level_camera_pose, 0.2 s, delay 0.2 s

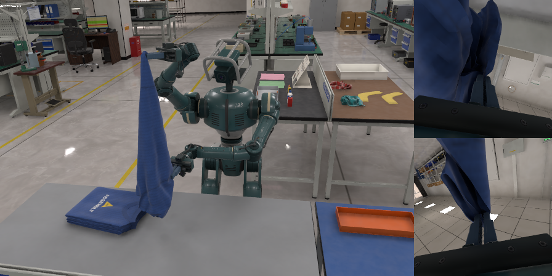R -235 255 1344, -75 -8 -66, 66 -1 -75, 5. L -189 775 1340, -38 9 -92, 92 0 -38, 2. Base. Camera 1875, -2 41 91, 100 4 0
R441564586425492434566499425005 L453694585462509408592500462002 B500500500

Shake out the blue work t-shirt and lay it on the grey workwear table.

R440564586426492433567499426007 L454692585461508408592499461000
